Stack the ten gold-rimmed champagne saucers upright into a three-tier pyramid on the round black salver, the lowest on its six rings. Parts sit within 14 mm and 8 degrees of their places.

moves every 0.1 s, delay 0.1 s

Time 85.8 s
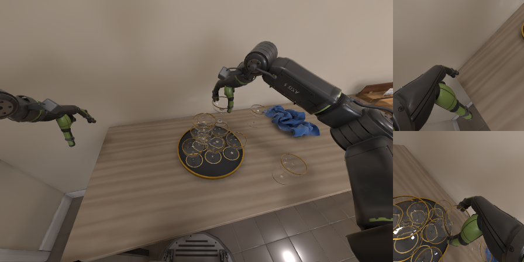C545 R523578365500600500452500588076t515501624i524592625m507592625r490542556l478542551e594555300 L394587332500600500500500400096t515512623i524395624m507394625r490460566l479460559e365553238 E500545

R477501500500497501500
R486501499
R493501499501500500500
R497500499
hold
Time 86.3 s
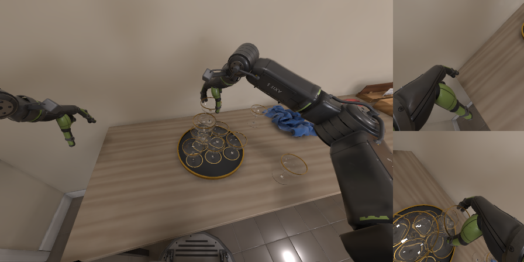C545 R513579366500600500449500586076t515501624i524592625m507592625r490542556l478542551e586555305 L394587332500600500500500400096t515512623i524395624m507394625r490460566l479460559e365553238 E500545

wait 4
R502498499
hold
hold
hold
R501503499
R501507498
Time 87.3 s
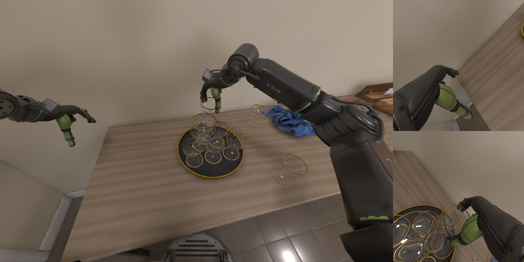C545 R513579366500600501449499586076t515501624i524592625m507592625r490542556l478542551e586555305 L394587332500600500500500400096t515512623i524395624m507394625r490460566l479460559e365553238 E500545

R501507498
R501505499
R501504499
R501503499
hold
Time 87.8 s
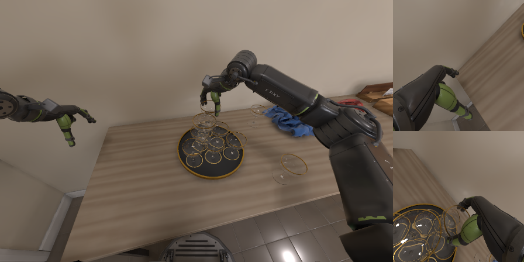C545 R513583366500600501449499586076t515501624i524592625m507592625r490542556l478542551e587557304 L394587332500600500500500400096t515512623i524395624m507394625r490460566l479460559e365553238 E500545

hold
Rt500510501i500494501m500496500r500501500
Rt500503500i500498500m500498500r500501500
Rt500499500i500501500m500501500r500499500
R501497499t500497500i500503500m500503500r500499500
R501491499t500495500i500505500m500505500
R502483498t500488498i500512499m500513500r500499504l500498504
R510476492500501500500i500509499m500511500l500499503
R521473485500502500500t500495499i500506499m500507500r500499507l501498506
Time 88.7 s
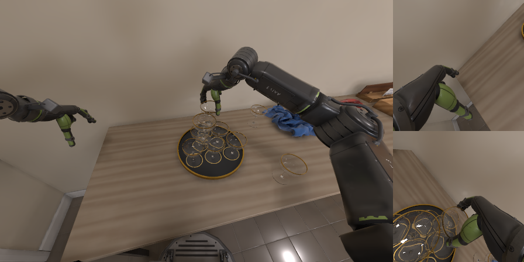C545 R513580365500600501449499586091t515494624i524599625m507599625r490541557l478541552e586556304 L394587332500600500500500400096t515512623i524395624m507394625r490460566l479460559e365553238 E500545

R534480477500504500500l500500503
R543491471500506500500r500500504l500500503
R546501469500506500500r500500502l500500502
R546506469499507500500r500500502
R545509469499507500500
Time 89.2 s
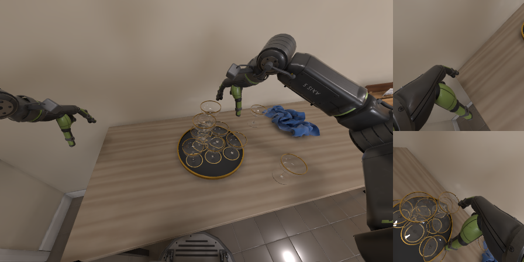C545 R531573353500600501456499590096t515488623i524605624m507606625r490540564l478540558e603553294 L394587332500600500500500400096t515512623i524395624m507394625r490460566l479460559e364553239 E500545

R545511469499507500500r500500501l501500501
R545512469499507500500
R544511469499508500500
R544512469500508500500l500499501
R544513470500508500500
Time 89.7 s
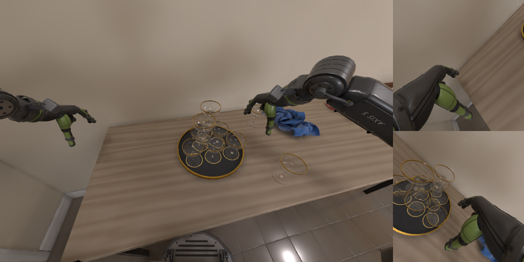C545 R555579337500600501469499595096t515489623i524605624m507606625r490540566l479540559e622556272 L394587332500600500500500400096t515512623i524395624m507394625r490460566l479460559e364553239 E500545

R544515470499507500500
R543518471499507500500
R541522472500507500500
R538525473500506500500
R530527478500505500500
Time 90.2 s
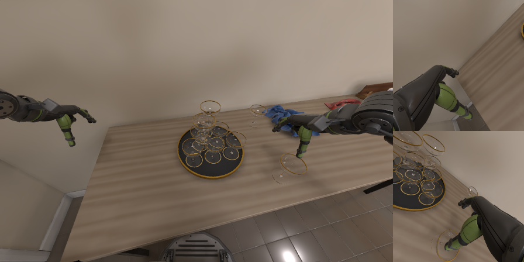C545 R578589321500600501483499599096t515489623i524605624m507606625r490540566l478539560e632554240 L394587332500600500500500400096t515512623i524395624m507394625r490460566l479460559e364553239 E500545

R522528484499504500500e499493469
R513524492499503500500e499498484
R506517497
R502510499
R501505500
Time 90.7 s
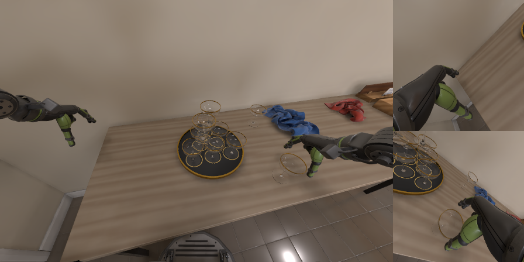C545 R589602314500600500489500599096t515489623i524605624m507606625r490540566l478539560e632550225 L394587332500600500500500400096t515512623i524395624m507394625r490460566l479460559e364553239 E500545

hold
hold
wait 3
R499500501
hold
hold
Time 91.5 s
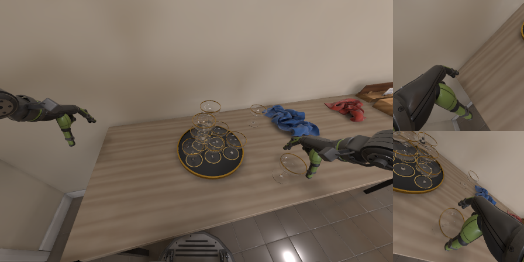C545 R589603314500600500489500599096t515489623i524605624m507606625r490540566l478539560e632550225 L394587332500600500500500400096t515512623i524395624m507394625r490460566l479460559e364553239 E500545

hold
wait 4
R500504501
R500510501
R501514501
R501514500
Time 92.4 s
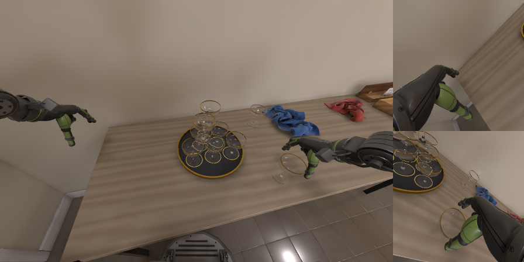C545 R589606315500600500489500599096t515489623i524605624m507606625r490540566l478539560e632551226 L394587332500600500500500400096t515512623i524395624m507394625r490460566l479460559e364553239 E500545

R500512500
R500508500
R500504500
hold
hold
